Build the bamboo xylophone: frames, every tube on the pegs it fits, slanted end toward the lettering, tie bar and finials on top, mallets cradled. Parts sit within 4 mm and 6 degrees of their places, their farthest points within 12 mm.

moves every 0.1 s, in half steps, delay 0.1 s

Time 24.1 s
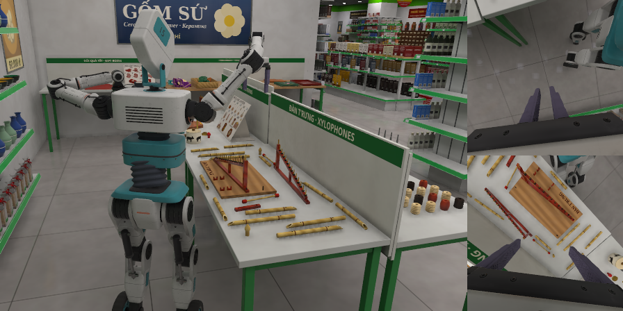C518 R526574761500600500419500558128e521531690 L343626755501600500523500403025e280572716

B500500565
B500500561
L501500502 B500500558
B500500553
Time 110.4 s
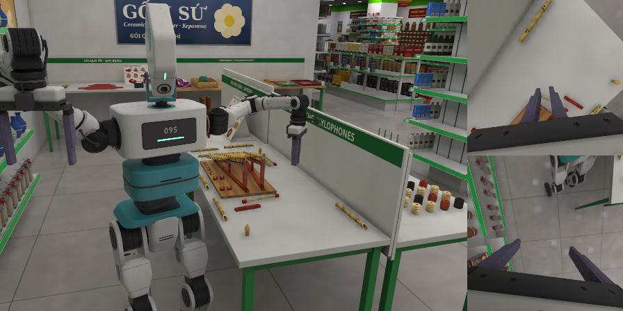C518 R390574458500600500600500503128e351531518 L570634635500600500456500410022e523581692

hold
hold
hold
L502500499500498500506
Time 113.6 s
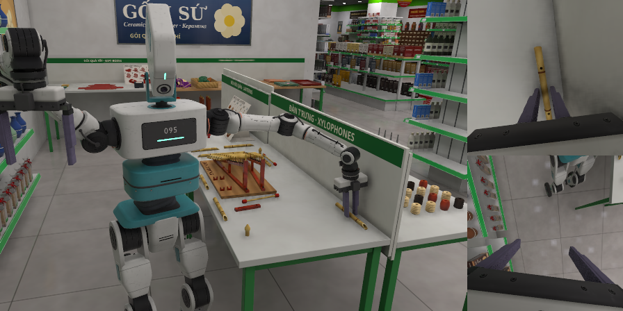C518 R391574458500600500600500503128e351531517 L628682609513599504595486527028e560594647

hold
hold
L500500500500498500472
hold
hold
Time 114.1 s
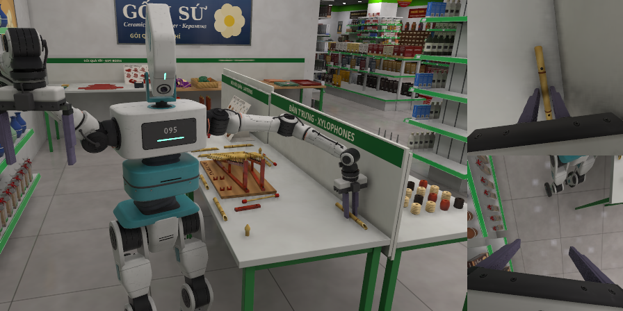C518 R391574458500600500600500503128e351531517 L628682609513599504595486527028e560594647

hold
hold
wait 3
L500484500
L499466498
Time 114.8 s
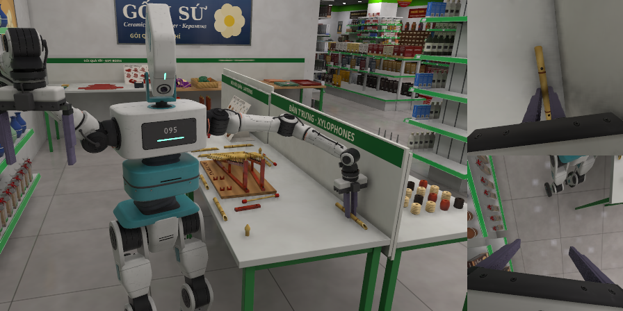C518 R391574458500600500600500503128e351531517 L628682609513599504595486527018e559593648

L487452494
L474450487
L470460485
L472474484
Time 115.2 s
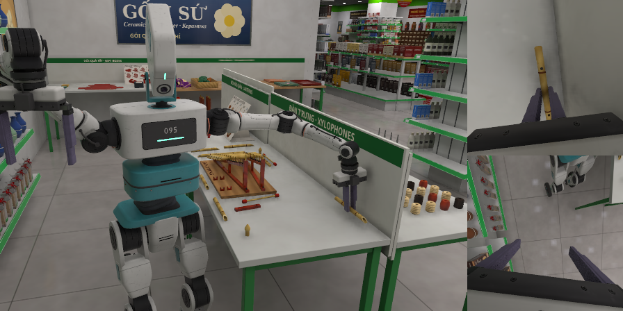C518 R390574458500600500600500503128e351531517 L624672607514599504595486527018e558590652

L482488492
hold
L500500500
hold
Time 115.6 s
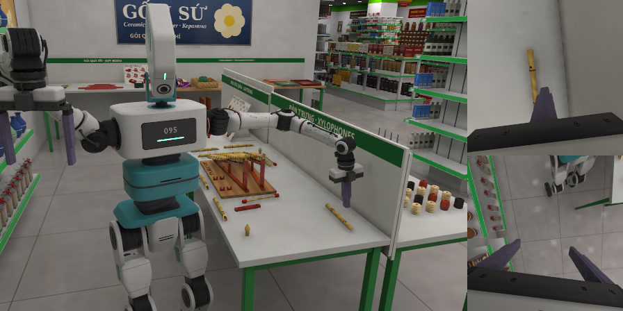C518 R390574458500600500600500503128e351531517 L621669606514599504595486527000e558590653

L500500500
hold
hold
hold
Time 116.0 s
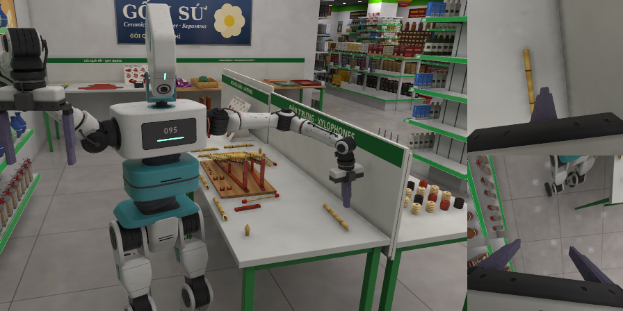C518 R390574458500600500600500503128e351531517 L621669606513599504595486527000e558590653

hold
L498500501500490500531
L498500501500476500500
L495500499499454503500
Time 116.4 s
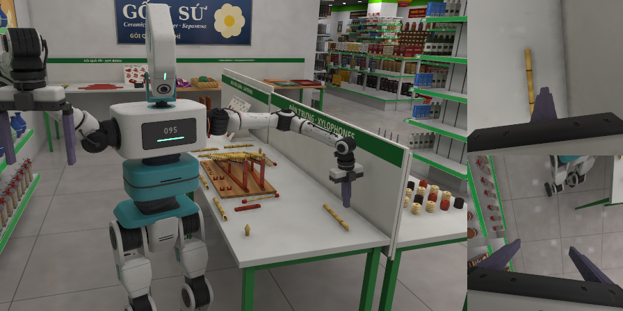C518 R390574458500600500600500503128e351531517 L621669606513599505592486536000e558590653

L491500501498434504500
L488500500498422504500
L488500500497414502500
L487500498497412502500
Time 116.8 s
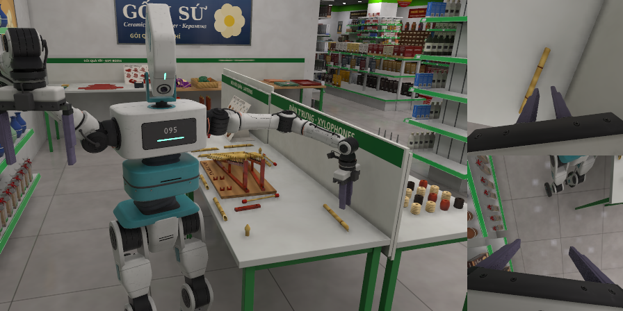C518 R390574458500600500600500503128e351531517 L619669606507599508559489580031e559591650

L487498498497412502500
L490498499497412502500
L490500499497412502500
L489500497496412500500
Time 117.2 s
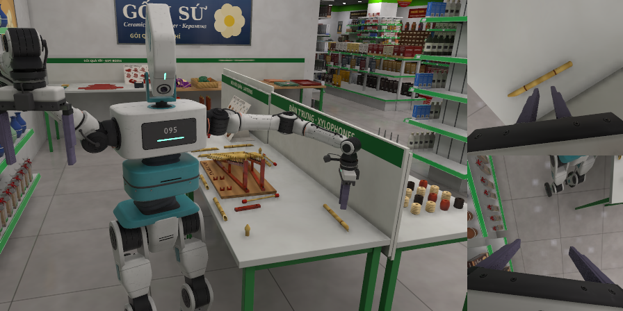C518 R390574458500600500600500503128e351531517 L617669606499600508496492600031e560592648

L489500497496412498500
L491498496496412498500
L491498496496412498500
L492500498496412498500
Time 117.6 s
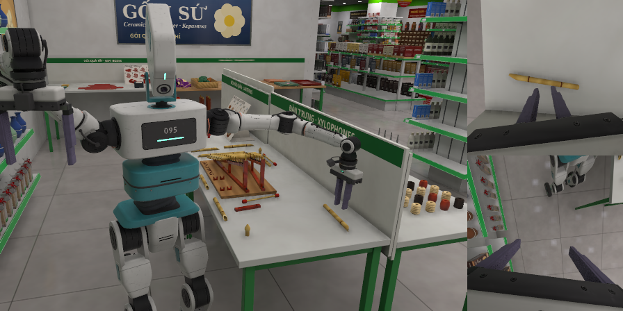C518 R390574458500600500600500503128e351531517 L614669605497600504435495576031e559592650

L492500498496412498500
L492498498498414497500
L492500498498414497500
L492506498498418497500
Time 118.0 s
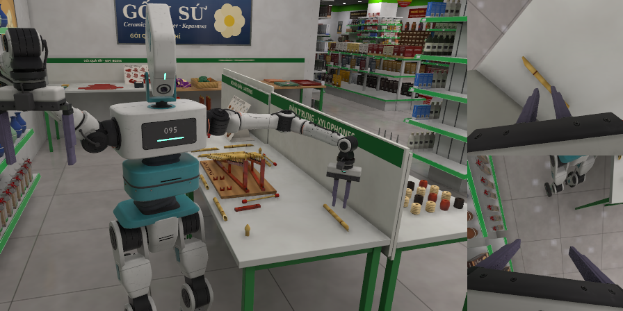C518 R390574458500600500600500503128e351531517 L612669604498600501402498521031e558591653

L495512499499426498500
L496520500500448500500
L497524499500472500500
L499518498502488499500
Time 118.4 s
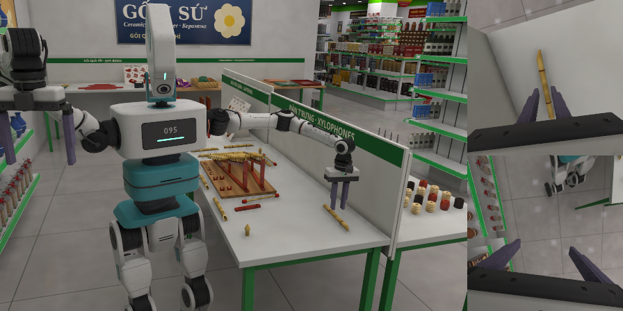C518 R391574458500600500600500503128e351531517 L611673604499600500402499480031e557591654

hold
hold
hold
L498494501499508498519
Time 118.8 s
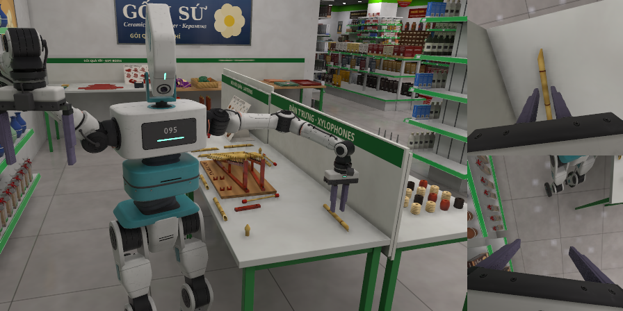C518 R390574458500600500600500503128e351531517 L611674604500600501402500479031e557591654

L498490501499518498500
L498492501500530500500
L497496499499540503500
L497498499498546501500
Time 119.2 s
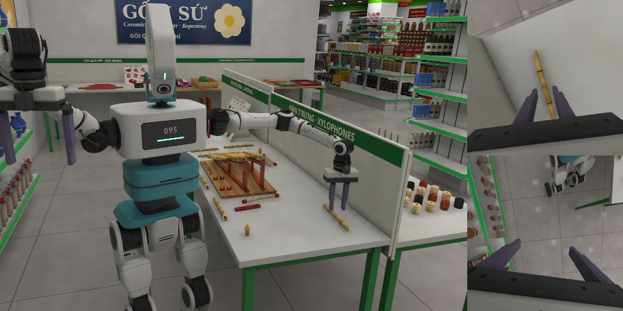C518 R390574458500600500600500503128e351531517 L611672604500600500400500500050e557591655

L497498499500548500500
L497498499500550500500
L497500499500550500500
L497500499500548500500
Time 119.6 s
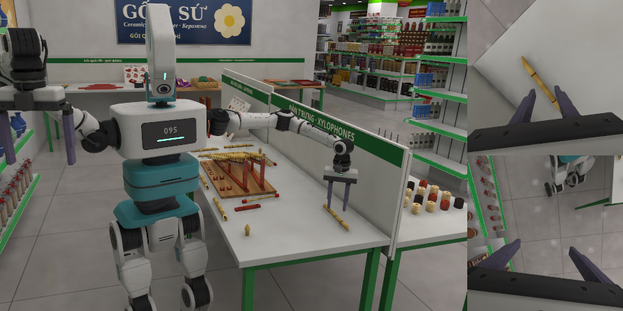C518 R390574458500600500600500503128e351531517 L610672604500600500407500537050e557590655

L497500499500548500500
L498500501500548500500
L498498501500548500500
L496498500500548500500
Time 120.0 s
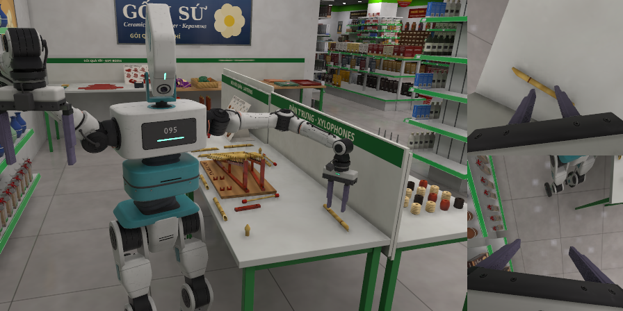C518 R391574458500600500600500503128e351531517 L610672604500600500427500568050e557590655

L496500500500548500500
L497502499500548500500
L497504499500548500500
L497508499500546500500
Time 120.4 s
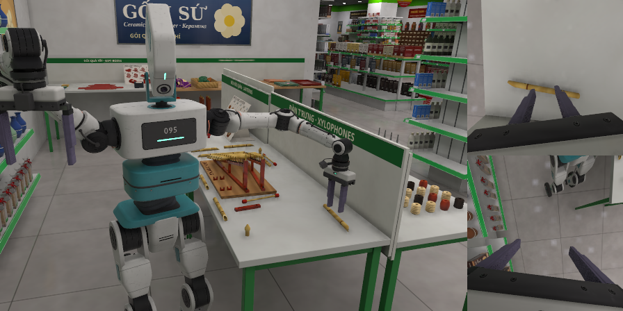C518 R391574458500600500600500503128e351531517 L609672604500600500456500590050e557590656

L498516501500544500500
L498522501500532500500
L498526501500518500500
L499524498
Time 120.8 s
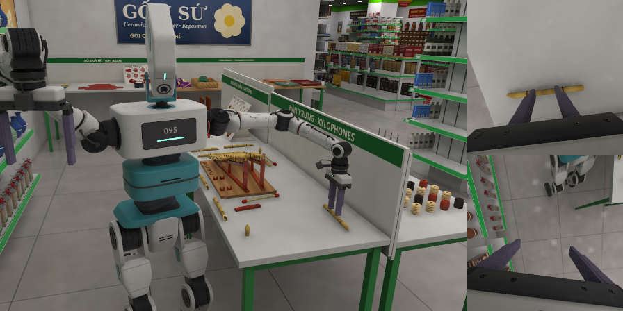C518 R391574458500600500600500503128e351531517 L609676604500600500479500598050e557591655

L499518498
L497510499
L493504500
L490502499
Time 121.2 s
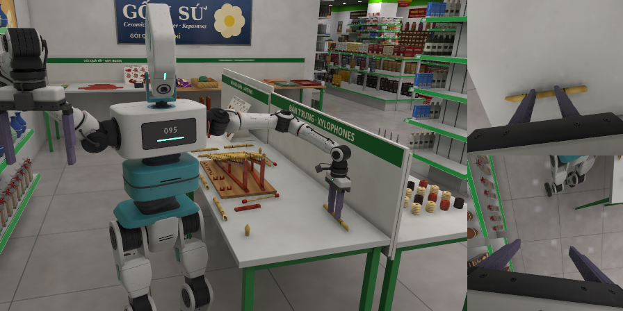C518 R390574458500600500600500503128e351531517 L608679604500600500480500598050e557591655

L487502498
L490504499
L493500500
L501488502
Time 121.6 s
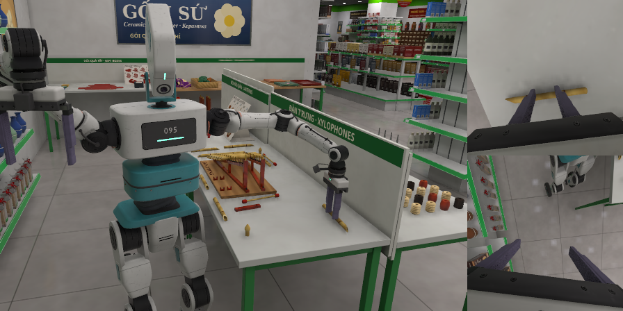C518 R390574458500600500600500503128e351531517 L606679604500600500480500598050e556591656

L511476503
L515470503
L514472501
L510484501
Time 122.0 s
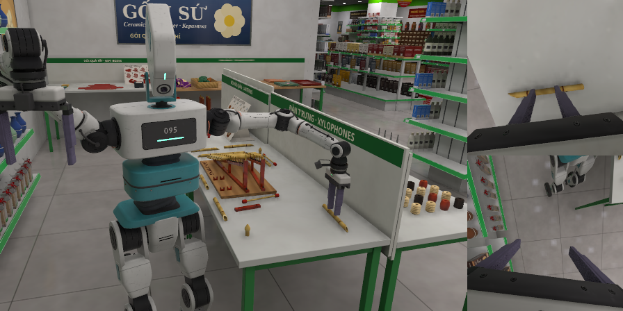C518 R390574458500600500600500503128e351531517 L608673604500600500480500598050e556590656

hold
hold
L497508499
L495516499500502500500
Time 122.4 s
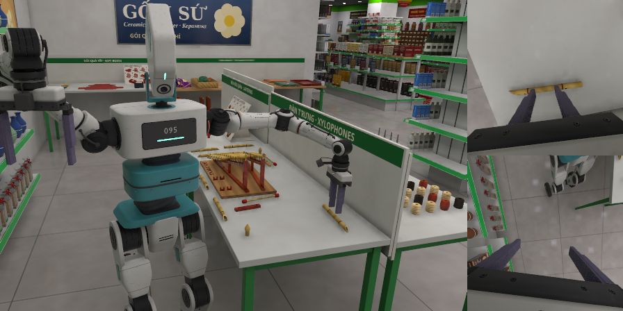C518 R390574458500600500600500503128e351531517 L609673604500600500480500598050e557590656

L492522498
L492522498
L495520499
L499516498
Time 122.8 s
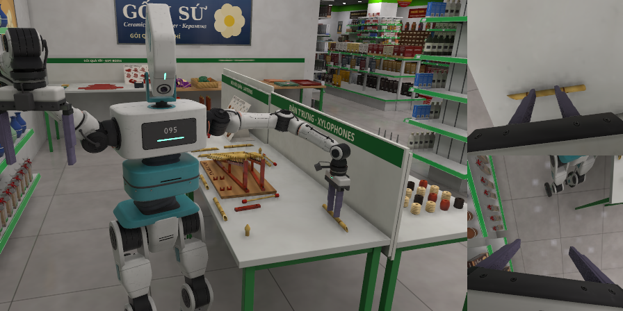C518 R391574458500600500600500503128e351531517 L607678604499600500480500598050e557591656

L497510499
L493504500
L490502499
L489504497
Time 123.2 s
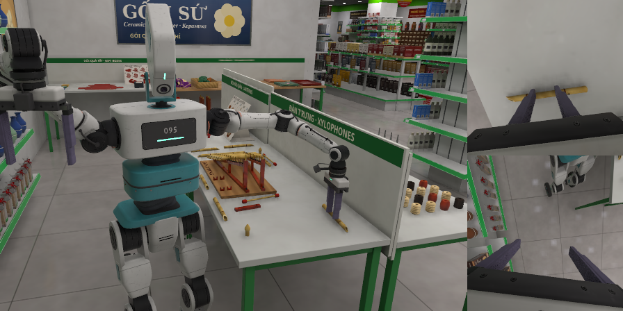C518 R390574458500600500600500503128e351531517 L606679603500600500480500598050e556591656

L489504497
L493500500
L503488501
L510476501
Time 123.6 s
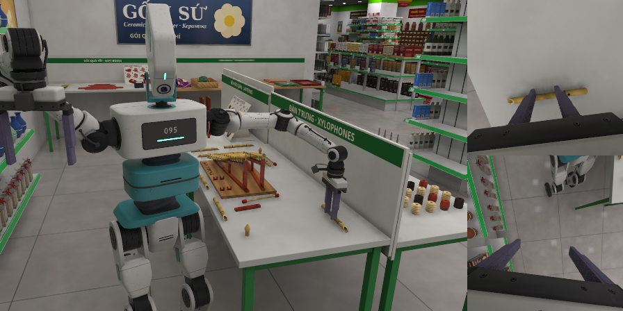C518 R391574458500600500600500503128e351531517 L605678603500600500480500598050e556591657

L515470503
L515472503
L508484502
L503494501
